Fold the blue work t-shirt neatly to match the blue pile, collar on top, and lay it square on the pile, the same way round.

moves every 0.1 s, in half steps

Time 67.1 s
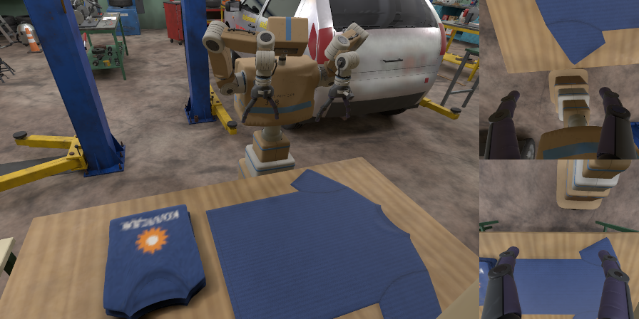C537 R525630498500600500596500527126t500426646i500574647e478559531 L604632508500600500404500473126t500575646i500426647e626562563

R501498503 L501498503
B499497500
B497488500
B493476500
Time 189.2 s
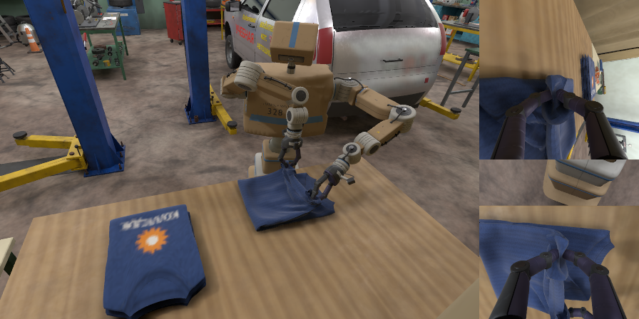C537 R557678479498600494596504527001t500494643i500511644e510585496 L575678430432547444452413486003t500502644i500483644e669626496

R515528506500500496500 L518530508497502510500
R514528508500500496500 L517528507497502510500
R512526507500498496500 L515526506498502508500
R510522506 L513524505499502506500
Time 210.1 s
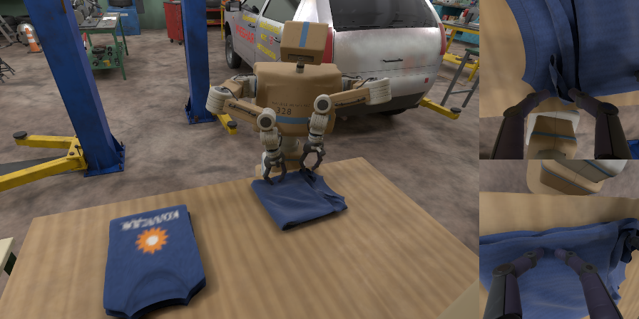C537 R548693472526597502593474526016t500468646i500500646e483608492 L583688488498600494404497473029t500523646i500478646e634596493

R501508503t500505500 L501510503
Rt500504500
Rt500504500
Rt500503501
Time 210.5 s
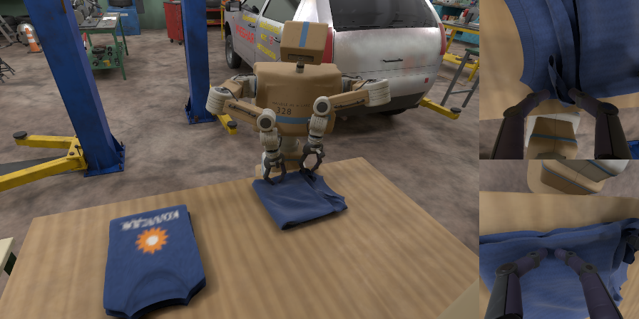C537 R547693472526597502593475526010t500473645i500500646e483608492 L583690488498600494404496473029t500523646i500478646e633597492

Rt500503501
Rt500503501
Rt500504500
Rt500504500
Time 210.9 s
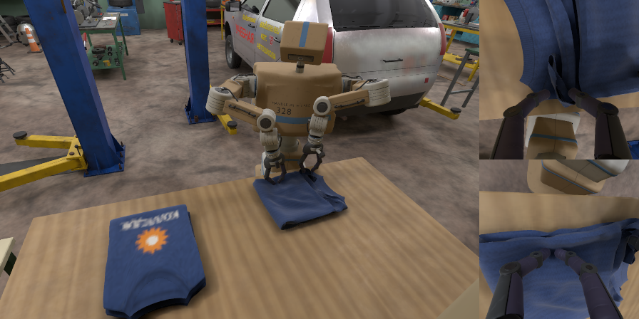C537 R547693472526597502593475526005t500478646i500500646e483608492 L583690488498600494404496473029t500523646i500478646e633597492

Rt500504500
Rt500504500
R503500502t500504500
hold
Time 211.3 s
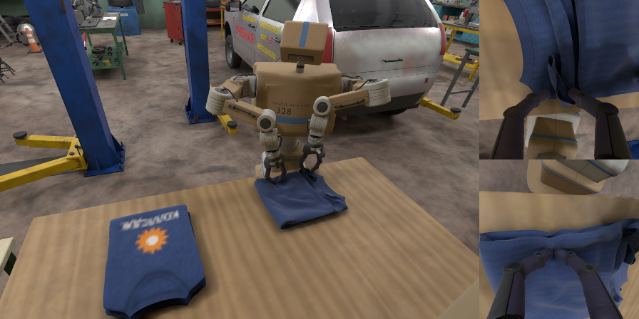C537 R548694472526597502593475526001t500483645i500500646e483609492 L583690488498600494404496473029t500523646i500478646e633597492

Rt500504501
hold
Rt500504500
Rt500506500
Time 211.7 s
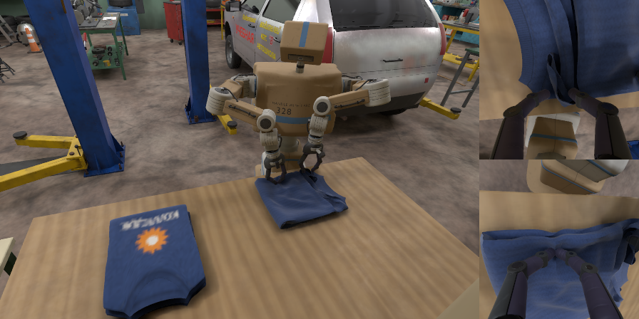C537 R548694472526597502593474526000t500486646i500501647e483609492 L583689488498600494404496473029t500523646i500478646e633597493

hold
Rt500506500
Rt500506499
Rt500507499
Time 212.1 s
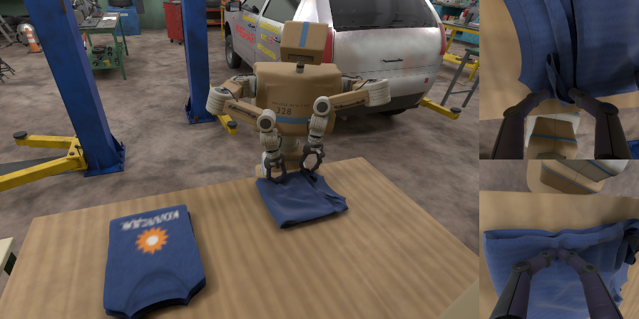C537 R548694472526597502593474526000t500491647i500502647e483609492 L583690488498600494404496473029t500523646i500478646e633597493

Rt500507499
Rt500507499
Rt500508496i500488494
Rt500519489i500471483
Rt500528481i500459469
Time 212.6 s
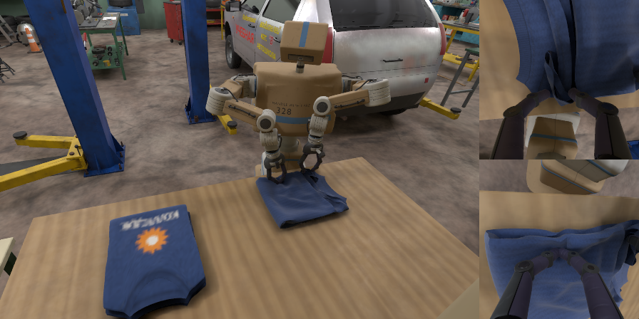C537 R548694472526597502593474526000t500494646i500505648e483609492 L583690488498600494404496473029t500523646i500478646e633597493

Rt500530480i500456465
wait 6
Lt500495500i500504501
hold
Lt500495500i500505500
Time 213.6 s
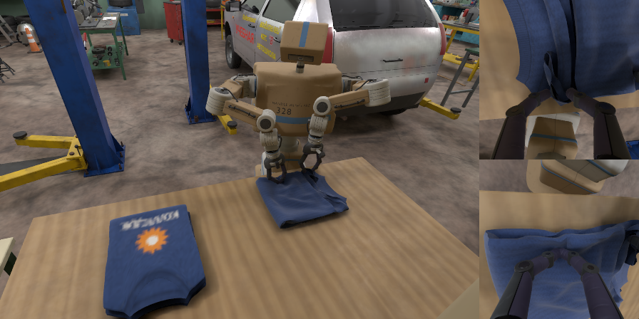C537 R548694472526596502593474526000t500495646i500505648e483609492 L583690488498600494404496473022t500519646i500480647e633597493

Lt500495500i500506500
Lt500495500i500506500
Lt500495500i500506500
Lt500495500i500506500
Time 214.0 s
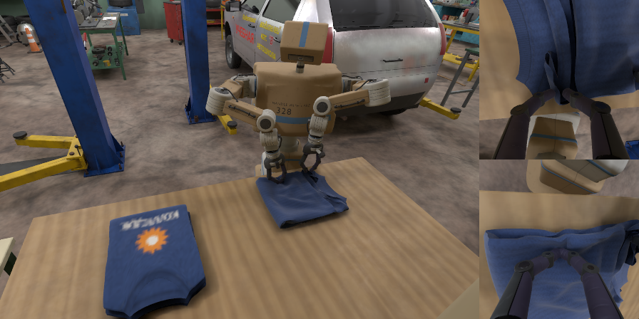C537 R548694472526596502593474526000t500495646i500505648e483609492 L583690488498600494404496473010t500513646i500487647e633597493

Lt500495500i500506500
Lt500495500i500506500
Lt500495500i500506500
Lt500495500i500506499
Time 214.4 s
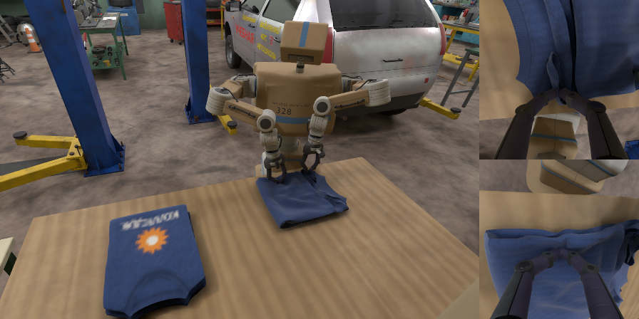C537 R548694472526596502593474526000t500495646i500505648e483609492 L583690488498600494404496473000t500508647i500492648e633597493

Lt500494500i500508499
Lt500493499i500506499
Lt500486493i500520490
Lt500475485i500536477
Lt500467477i500547464
Lt500467478i500546465
Li500545466
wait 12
L503498502500500504500
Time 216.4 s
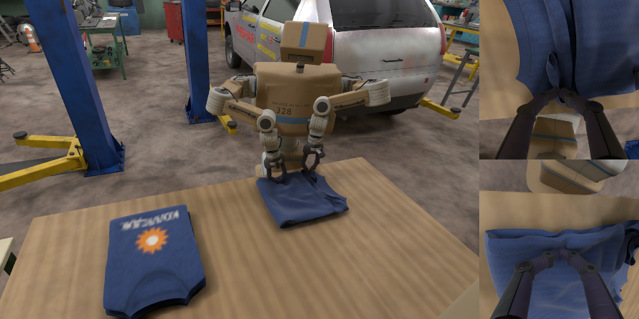C537 R548694472526596502593474526000t500495646i500505648e483609492 L583689488498600494404496473000t500507648i500492648e633597493

L505498503497500510500
L509498505496500514500
L510496506494500518500
L510496506495500520500
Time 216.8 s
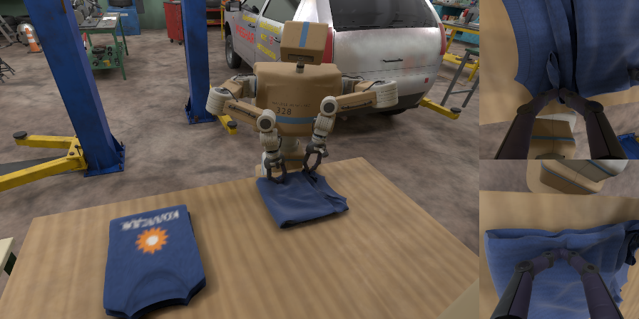C537 R548694472526596502593474526000t500495646i500505648e483609492 L584689488487599491405485473000t500507648i500493648e640598492

L512496507494500522500
L515498506493500524500
L517498507491500527500
L517500507493500528500
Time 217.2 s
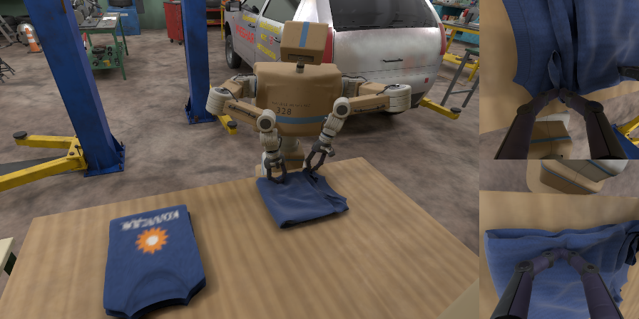C537 R548694472526596502593474526000t500495646i500505648e483609492 L587689489470594486409467474000t500507648i500493648e654602491

L516500509494500526500
R501498503 L517502507493500524500
L517504507493500524500e574540520
L515508506493500524500e574542525
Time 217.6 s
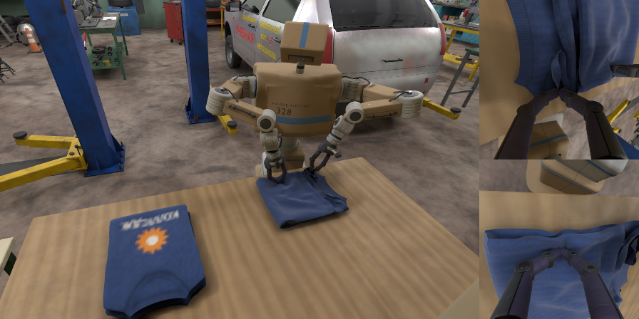C537 R548694472526597502593474526000t500495646i500505648e483609492 L590690490454587482416451476000t500507648i500493648e670609494

L514508508494502522500e574552527
L512506507495502520500e567554532
L512510507496500519500e559548534
L510508506495500516500e548538533
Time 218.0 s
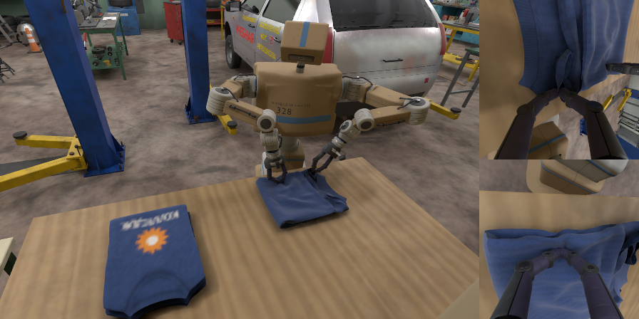C537 R548694472526597502593474526000t500495646i500505648e483609492 L592692491443579479424439478000t500507648i500493648e683618500

L508504507496500511500e538534527
Le518520513
hold
hold
L499498502
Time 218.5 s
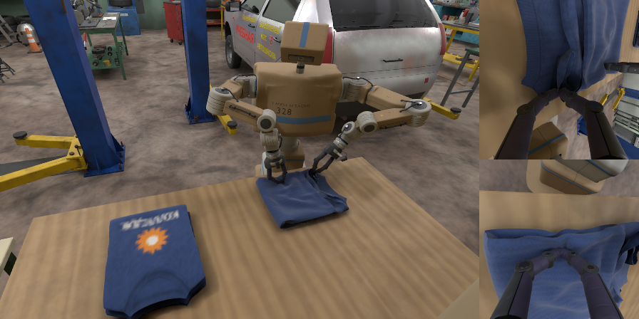C537 R548694472526597502593474526000t500495646i500505648e483609492 L593693492440577478426436479000t500507648i500493648e688622504

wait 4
R499502502
R499506502
hold
hold
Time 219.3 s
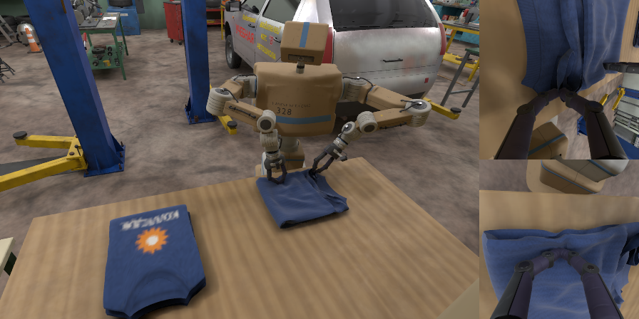C537 R548694472526597502593474526000t500496646i500505648e483609492 L593693492440577478426436479000t500507648i500493648e688623504

R501500503
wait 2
L502498501501500498500
L506498501501500494500
L508498502503500490500
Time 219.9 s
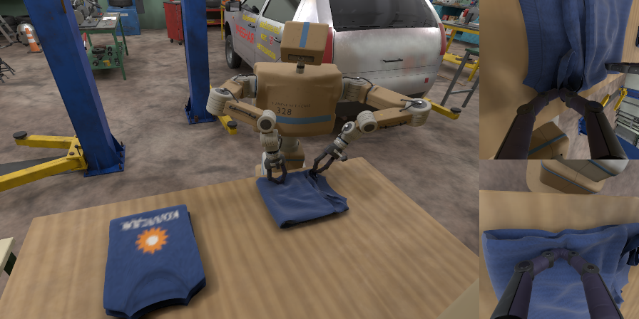C537 R548694472526597502593474526000t500496646i500505648e483609491 L594693492442579479424438479000t500507648i500493648e687622503

L509498505503500488500
L510498503503500488500
L511498504504500486500
L510500503503500488500
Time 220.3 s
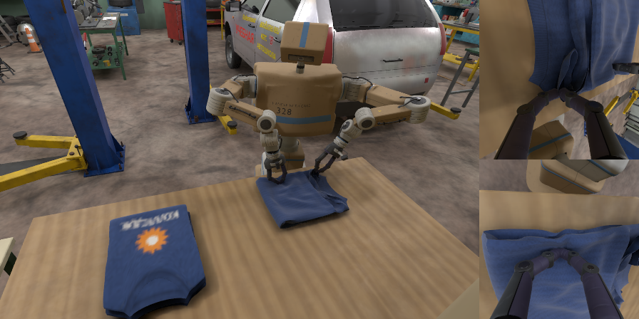C537 R548694472526597502593474526000t500496646i500505648e483609491 L596693492449584480419446478000t500507648i500493648e684617501

L508498502503500490500
hold
hold
L499498502498500499500
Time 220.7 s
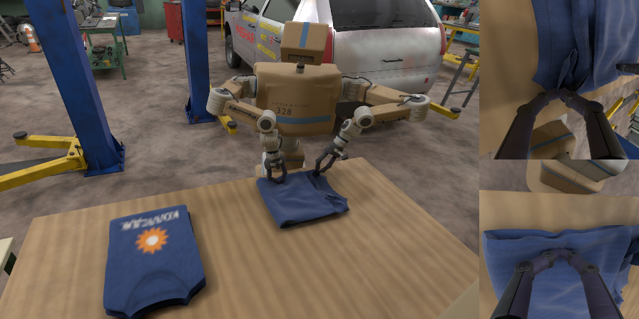C537 R548694472526597502593474526000t500496646i500505648e483609491 L597693492452586482418448477000t500507648i500493648e682615500

hold
hold
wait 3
L498498503
hold
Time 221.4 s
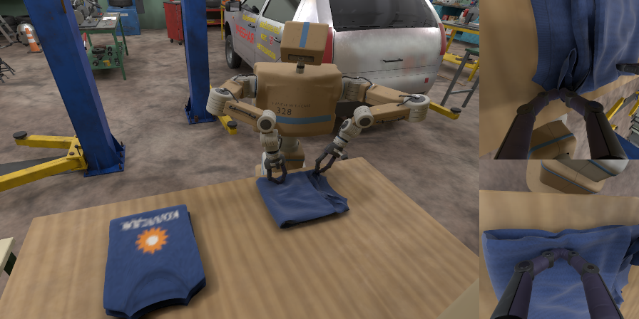C537 R548694472526597502593474526000t500496646i500505648e483609491 L597693492452586481417449477000t500507648i500493648e681615499

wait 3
Lt500471481i500540471
Lt500488491i500520487
Lt500508497i500494497
Lt500515499i500484499
Lt500517500i500481500
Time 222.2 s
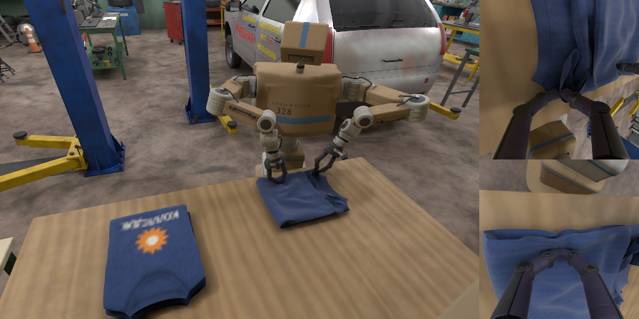C537 R548694472526597502593474526000t500496646i500505648e483609491 L597693492452586481417449477009t500514645i500489645e681615499

Lt500511501i500486502
Lt500503500i500495501
Lt500499500
L499496502i500503500
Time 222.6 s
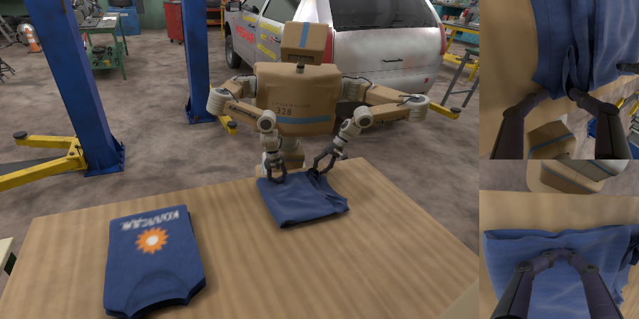C537 R548694472526597502593474526000t500496646i500505648e483609491 L597693492452586481417449477031t500524646i500476647e681615499

Lt500493498i500511497
L501494503t500488496i500518494
L502492501t500501501i500497501
L503488502
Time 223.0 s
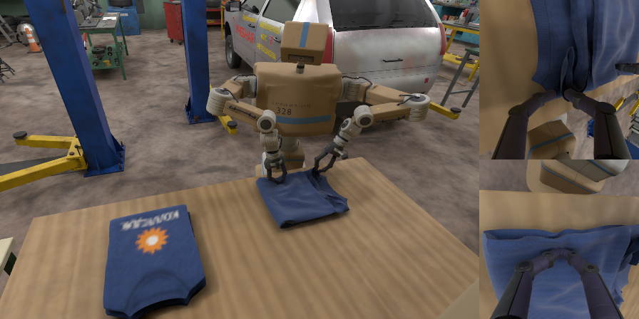C537 R548694472526597502593474526000t500496646i500505648e483609491 L597692492452586481417449477018t500519645i500484645e682614500

L503484502i500489503
L503480502
L504476500t500501500
L504474500
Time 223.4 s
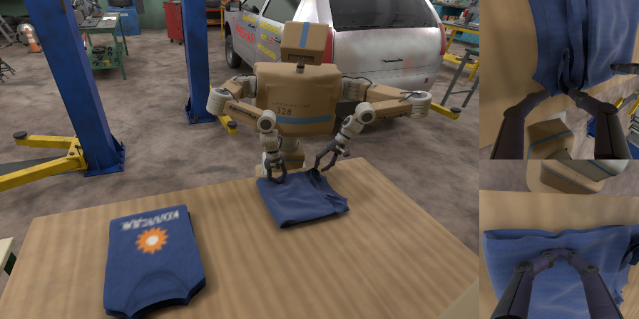C537 R548694472526597502593474526000t500496646i500505648e483609491 L598689492452586481417448477030t500523646i500477647e683612501

L504474500
L503480499
hold
hold
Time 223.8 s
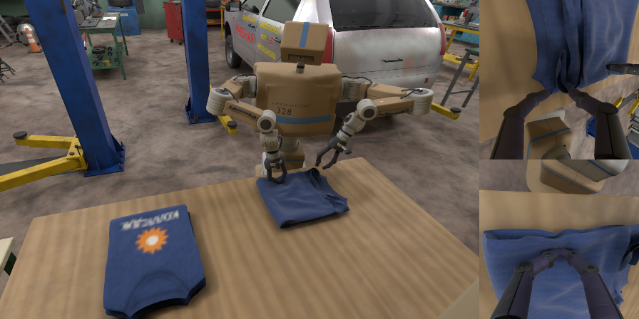C537 R548694472526597502593474526000t500496646i500505648e483609491 L598686492452586481417449477030t500523646i500477647e684609502

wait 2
R499496502 L500492500503496499500t500505500i500496500
R499492502 L498488499506492501500t500516500i500484500
R499490502 L498486496507488500500
R501486503 L496486495509486501500
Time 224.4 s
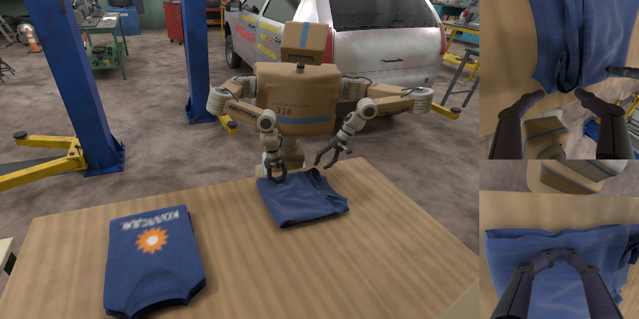C537 R548694472526597502593474526000t500495646i500505648e483609492 L598684491453586482419449471054t500536646i500466647e683607502

R499484502 L494486494510484499500e487480495
R499482502498500499500 L494484494512484500500e486480496
R497482501 L495484493512482500500e488482497
R497482501 L494484490512480500500
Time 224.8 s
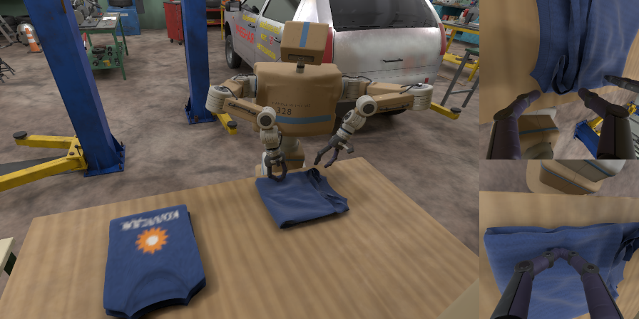C537 R548691472527596501593474526000t500495646i500505648e482607492 L598682489455588483423452458061t500539646i500461647e681603501

R500482500 L493484489513478501500
R500482500 L491482488513476501500
R498484499t500500501i500499498 L489484487514476499500
R498484496498502499500 L489486484516476500500
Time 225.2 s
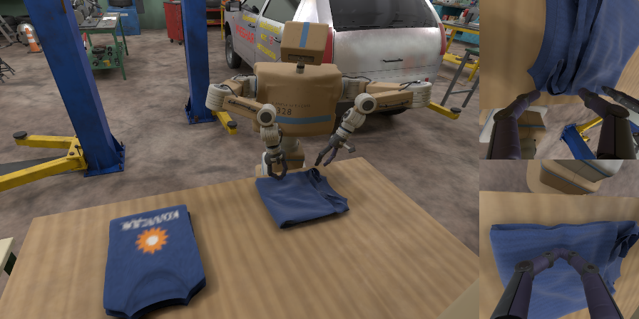C537 R548687471526596501593474526000t500495646i500505648e482605493 L596679486457589484431457441062t500539646i500461647e677601500

R498486496i500500499 L487488483516474500500
R499488497t500506496i500490495 L490490482516474500500
R499490497t500506497i500490496 L488492481516472500500
R499492495t500503498i500493497 L486494480518472501500
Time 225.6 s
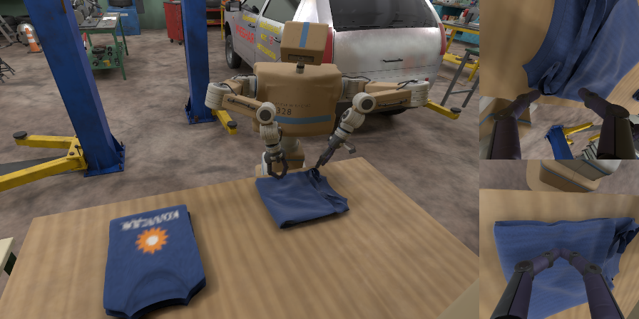C537 R548685470527596500593474526000t500495646i500507648e482604493 L594677482460591487444465425062t500539646i500461647e674599498

R498496492497500501500 L484496479517468498500
R498498492496500500500i500494497 L484498476515464497500
R498498487494502499500 L482500475514462496500
R498498483 L481500477514462496500
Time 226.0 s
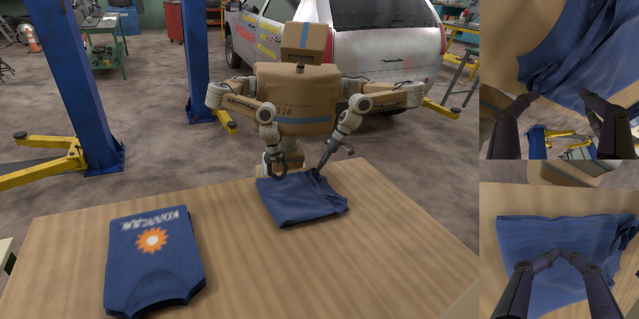C537 R547685467527596498593474526000t500494646i500507647e481604493 L590677477464593489464475410062t500539646i500461647e667599496

R499498478497502498500t500503498 L481502477514464496500
R500500477495500497500 L480504474513464498500e460498488
R499500474494500499500 L480506474513466498500
R498500471496502500500 L478504473511466497500
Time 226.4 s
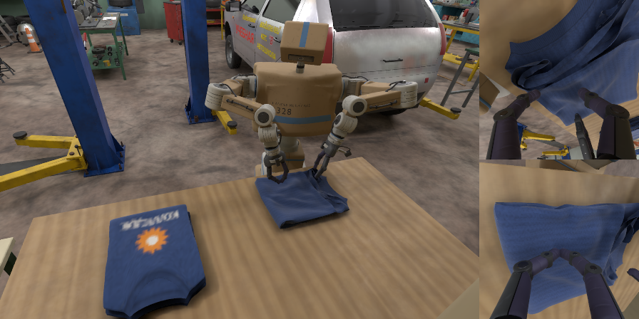C537 R547685462528596495593474526000t500494646i500507647e482605493 L586679472468594490488486402062t500539646i500461647e659599493

R500502472496502500500 L479506476511468497500
R500504472t500503499 L479506476510470499500
R499502474496500500500i500495498 L483508478508474498500
R501502475496502500500 L483508478508476498500
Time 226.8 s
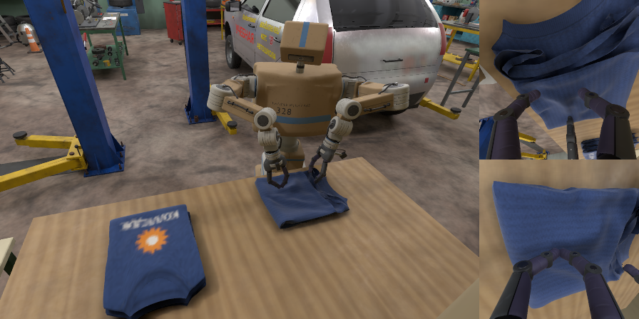C537 R547687456529596493593474526000t500494646i500506647e484606492 L582681466472596491509494401062t500539646i500461647e651600491

R500502479t500503498 L483508481508478498500
R500504479497500498500t500502498 L487506483505480499500
R501504482497500498500 L490506485505482499500
R501502487 L491504488504486500500
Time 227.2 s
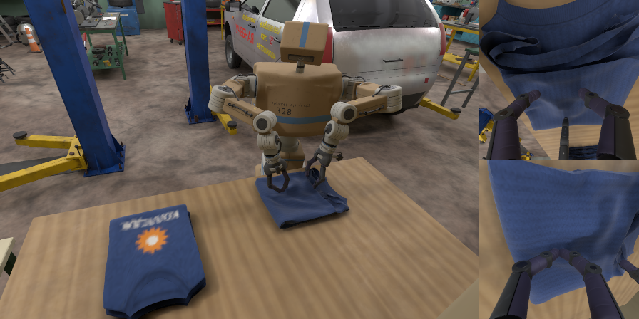C537 R547688451530595491593474526000t500493645i500506647e485607491 L579683462475597493523499403062t500539646i500461647e645602490

R500500493i500496498 L494502494503492499500
hold
hold
hold
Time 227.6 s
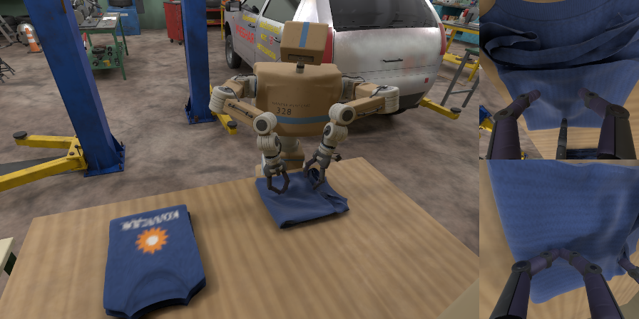C537 R547688450529595490593474526000t500493645i500506647e486607491 L578683461475597493527500404062t500539646i500461647e643603490

hold
hold
hold
hold
hold
hold
Rt500502499
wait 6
R501500503i500497498 L503502502
R501506503 L507508504
R501510503 L509514505
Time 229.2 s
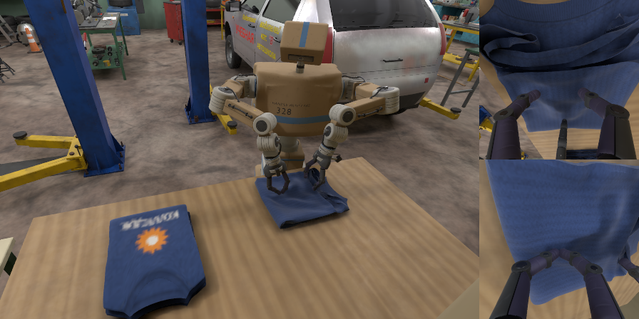C537 R547689450529595490593474526000t500493645i500506646e486608491 L579685461475597493527500404062t500539646i500461647e643603490

R501512503 L509518505
R502514501 L510520503
R502516501 L511522504
R501516503t500512494i500478490 L511522504
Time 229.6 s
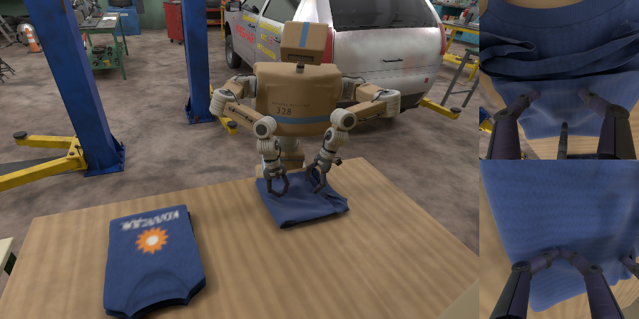C537 R547693449529595490593474526000t500493645i500506646e486610490 L581689462475597493527500404062t500539646i500461647e645606489

R501514503t500523487i500464477 L509518505
R501512503t500528483i500458469 L507516504
R501508503 L507512504
R501504503
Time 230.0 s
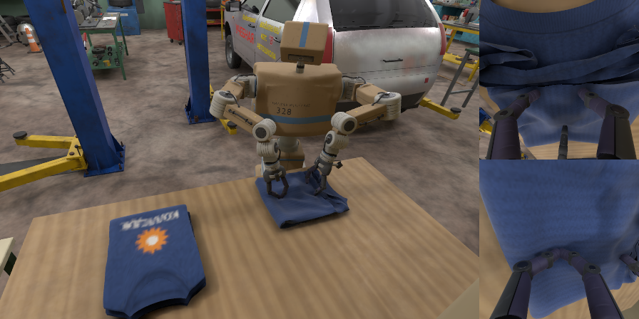C537 R547695449529595490593474526000t500495644i500505646e486612490 L582693462475597493526500404062t500539646i500461647e646609489

Rt500527483i500458468
hold
Ri500457468
Rt500527483
Rt500528483 L501498503
L503500502
L505500503
Ri500456467 L507500504
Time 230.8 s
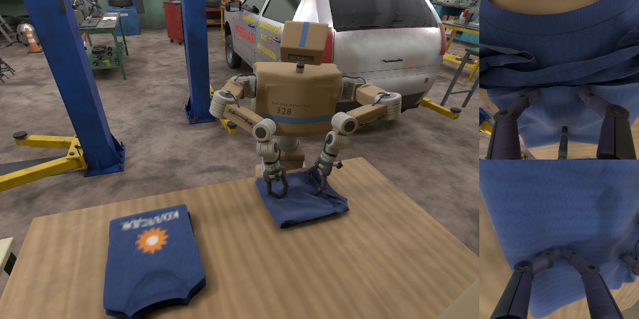C537 R547695449530595490593474526000t500496645i500505647e486612490 L583693462475597493527500404062t500539646i500461647e647609489

L510500506
L513500505
L515500506
Ri500456466 L517500507
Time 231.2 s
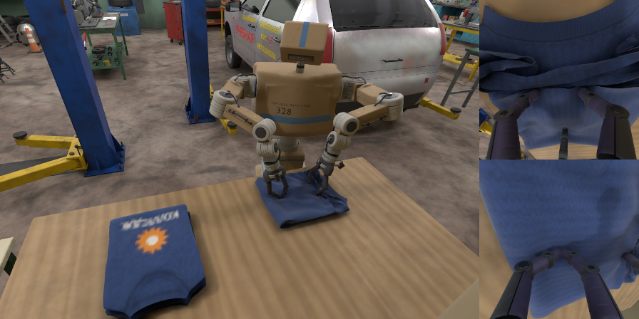C537 R547695449530595490593474526000t500496645i500505648e486612490 L585693463475597493527500404062t500539646i500461647e649609489

L519502507
L521502508
L524500510
L526500511
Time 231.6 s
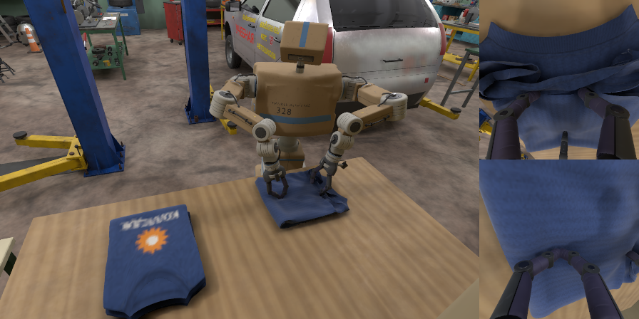C537 R547695449530595490593474526000t500496645i500505647e486612490 L589694464475597493527500404062t500539646i500461647e654610490

L525500508
L524500507
L521498508
L517498507
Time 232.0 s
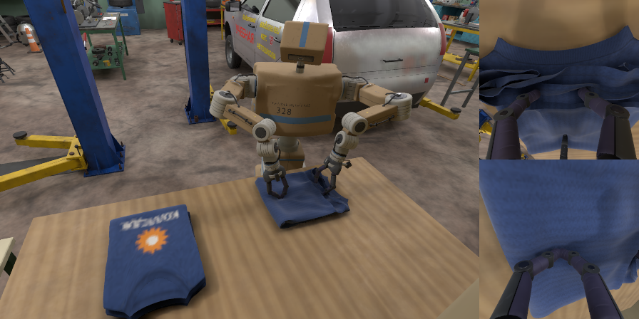C537 R547695449530595490593474526000t500496645i500505647e486612490 L593694465475597493527500404062t500539646i500461647e658610491

L511498504
hold
hold
hold
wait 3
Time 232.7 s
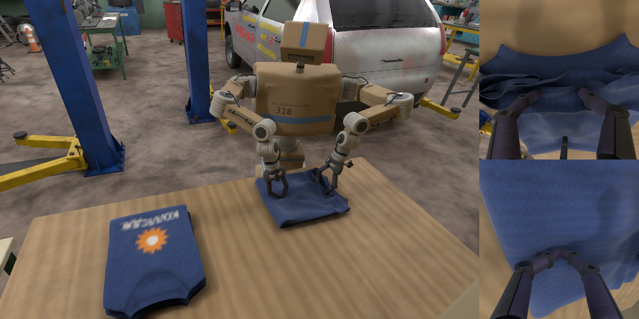C537 R547695449529595490593474526000t500496645i500505647e486612490 L595694466475597493527500404062t500539646i500461647e659610491

L504498505
L510498506
L515498506
L517498507
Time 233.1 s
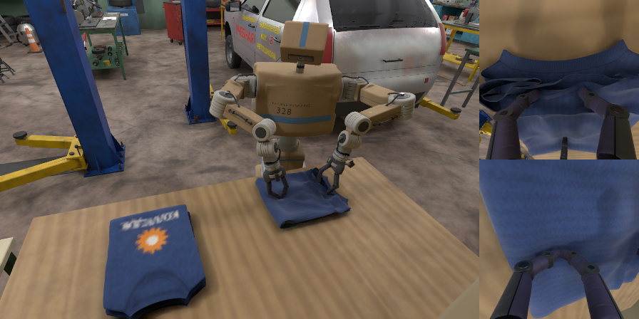C537 R547695449529595490593474526000t500496645i500505647e486612490 L597694466475597493527500404062t500539646i500461647e661610491

L517498507
L518498508e513492505
L518498508e516496505
L518496508e513498505
